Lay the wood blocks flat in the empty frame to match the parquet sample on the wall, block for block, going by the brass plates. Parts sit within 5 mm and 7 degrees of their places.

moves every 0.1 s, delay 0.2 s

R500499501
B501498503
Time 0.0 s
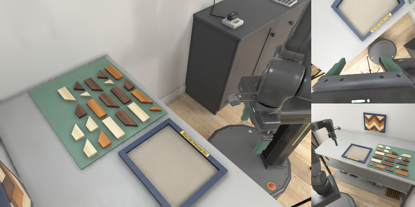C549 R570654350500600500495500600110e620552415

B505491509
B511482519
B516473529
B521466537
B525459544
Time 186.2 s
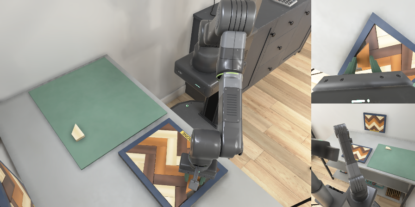C549 R531701335500600500403500524038e556590408

R500506502
R500503502
hold
hold
hold
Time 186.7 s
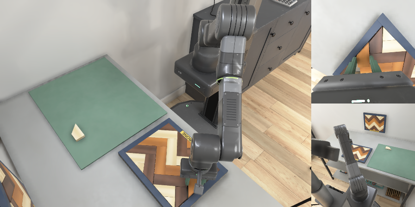C549 R532705335500600500400500510038e556593407

hold
hold
hold
R499498501
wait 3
R500500502
R500501502
R500504501
R500506501
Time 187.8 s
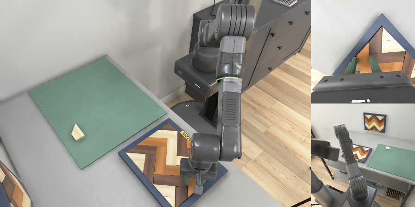C549 R531705335500600500400500510038e556593407

R498506501
R497505501
R499503501
R501501501
R501500501
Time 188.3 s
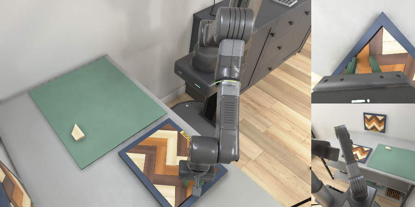C549 R531708335500600500400500510038e555594406

hold
hold
hold
R500499501500500501510
R500499501500500501506
hold
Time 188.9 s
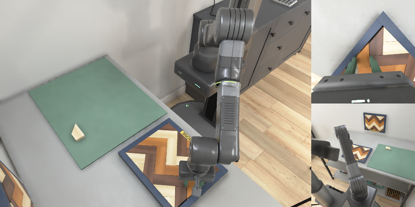C549 R531709335500600500400500510038e555595405

hold
hold
hold
hold
hold
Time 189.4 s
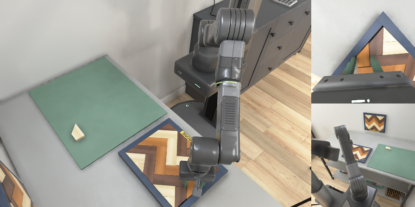C549 R531709335500600500400499510044e555595405

R500493502
R499487502500501500511
R492483506499504500500
R482483510499509500500
R468485517500517499500
R457489522500524499500
R449493526500527500500
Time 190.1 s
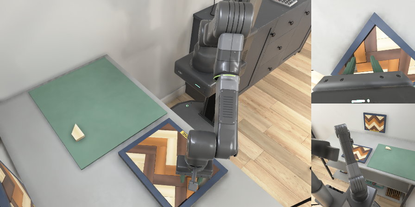C549 R527703337499600500401500516052e554591408

R446497529500529500500
R445499529500530500500
R445499529500529500500
R445499529500529501500
R445499529500530501500
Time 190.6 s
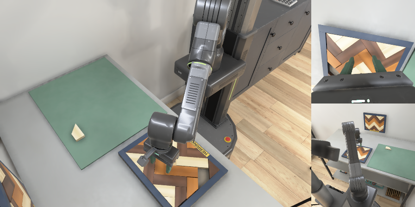C549 R500700350501600499422501563055e539587415

R445499528500530500500
R445500528500529500500
R445499528500529500500
R445499529500529500500
R445499529501530500500
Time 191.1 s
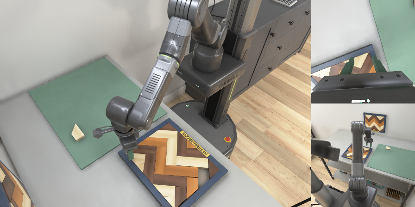C549 R470700366500600499467501595055e522588422

R445499528501530501500
R445499528500529501500
R446499528500529500500
R448500527500529500500
R453501524500529501500
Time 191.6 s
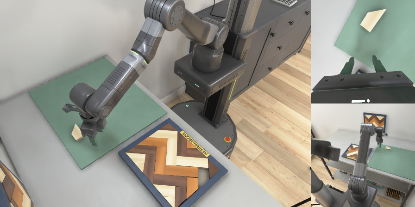C549 R440700381500600500523500597055e505595428

R465503519500528501500
R477505512500526501500
R489506506500519501500
R498507502500512500500
R501505501500506500500
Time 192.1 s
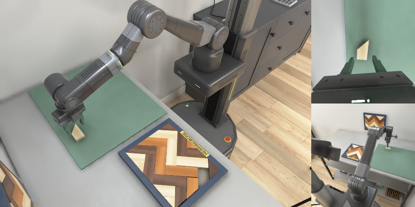C549 R417702393500600500570500572055e492605433

R501502500
R501499500
hold
hold
hold
hold
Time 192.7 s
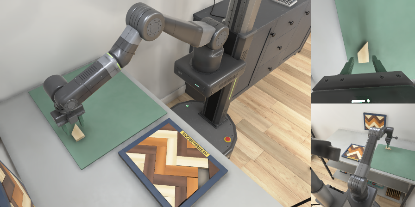C549 R417704393500600500577500563055e491606433

R502500500
hold
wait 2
R501509500
R501518500
R501518500500501500500
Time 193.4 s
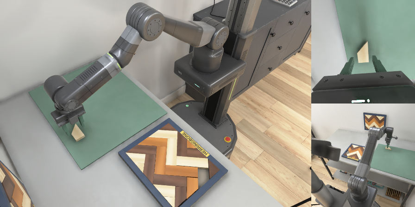C549 R417704393500600500577500564055e491606433

R501509501
R501503501
hold
R501500500500500500474
hold
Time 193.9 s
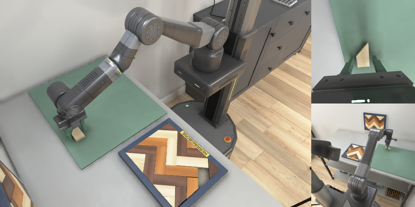C549 R417711393500600500578500563055e490610432

hold
hold
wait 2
R501489501
R502479500499499500500
R510476497499495501500
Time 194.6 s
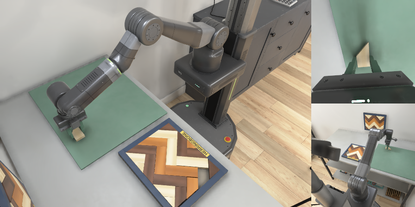C549 R417711393500600500578500563038e490610431

R520478494500491500500
R535482487501484500500
R548487483500477500500
R558493479500472500500
R561497478500471500500
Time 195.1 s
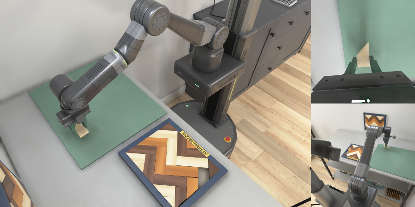C549 R425701389500600500568500573038e497600432

R561499478500471500500
R561499479500470499500
R561499478500470499500
R561499478500471500500
R562499478500471500500
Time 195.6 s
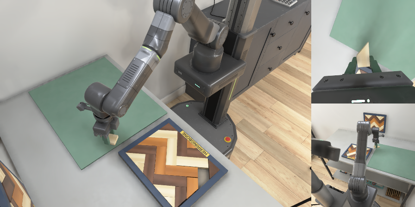C549 R454699378499600500526500597038e515587427

R561499478500470500500
R561500478500470499500
R561499478500471499500
R561499479500471500500
R561499479500470500500
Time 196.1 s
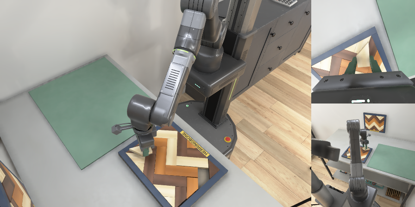C549 R491699364500600500464500593038e534582422

R561499479500470499500
R560499479500471499500
R557500480500471500500
R552501482499471500500
R539503486499472499500
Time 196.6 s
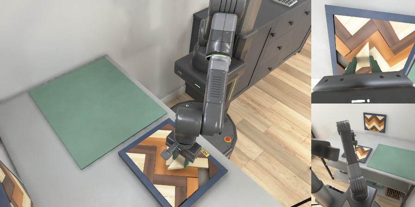C549 R524699352500600500420500560038e552581417

R526506491500475499500
R512509497500481500500
R504510500500487500500
R500509501
R499506501
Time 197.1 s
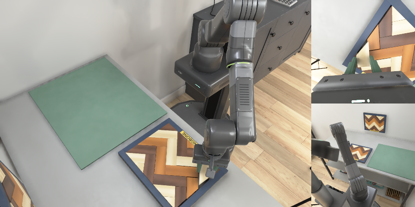C549 R543702344500600500401500516038e562584413

R500502501499500500500
R500500501
hold
hold
hold
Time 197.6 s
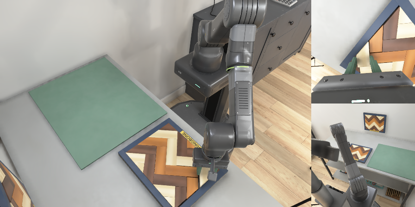C549 R543706344500600500401500510038e562586412

hold
R499499502
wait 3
R500499502
R500501502
R499503502
R500505501
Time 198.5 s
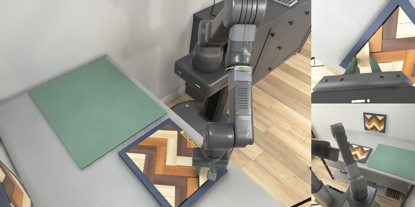C549 R542706345500600500401500510038e562586412

R500506501
R500506501
hold
R500501501
hold
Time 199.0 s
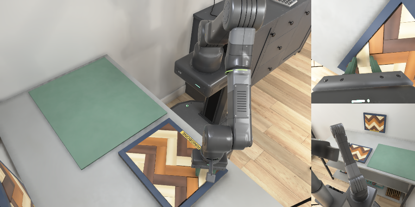C549 R542709345500600500401500510038e562587411

hold
hold
R500498502500500500510
R500499502500500500506
R500499501
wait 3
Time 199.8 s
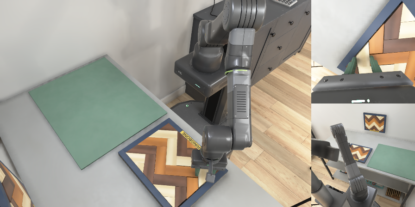C549 R542709345500600500401500510040e561587410

hold
hold
R501492501
R500482502500500500540
R497466505500503500540
R494453509500508500540
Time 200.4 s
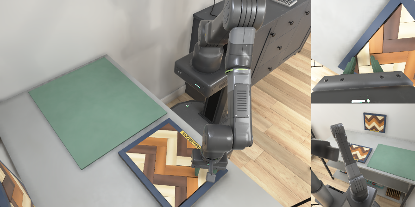C549 R542707345500600500401500510044e562587411

R489448514500513500540
R485449519500518500536
R482453522500521500500
R481457523500523500500
R481463524500523500500
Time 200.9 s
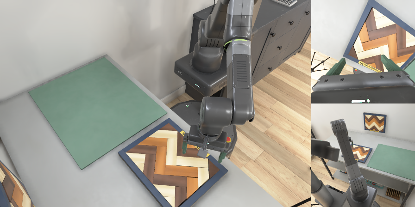C549 R537682351500600500405500533110e560574424

R481467524500523500500
R482473523501522500500
R483480521501520500500
R487487515500515500500
R492493511500509500500
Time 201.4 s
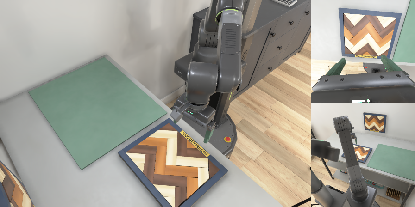C549 R528666363500600500425500566110e556563439

R497497506500505500500
hold
hold
hold
hold
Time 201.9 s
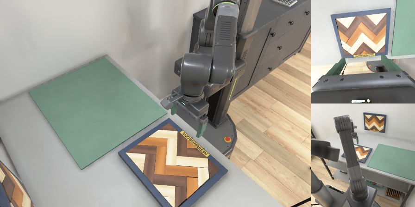C549 R524662367500600500437500578110e555561443

hold
hold
hold
hold
hold
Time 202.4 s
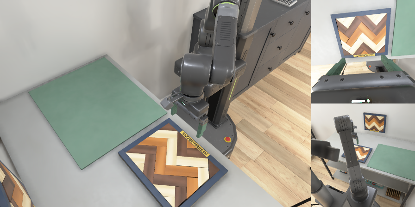C549 R524662367500600500437500578110e555561443

hold
hold
hold
hold
hold
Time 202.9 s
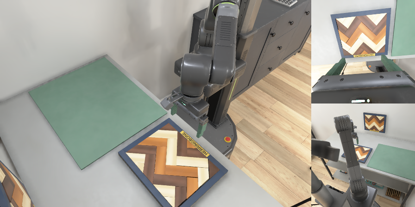C549 R524662367500600500437500578110e555561443

done
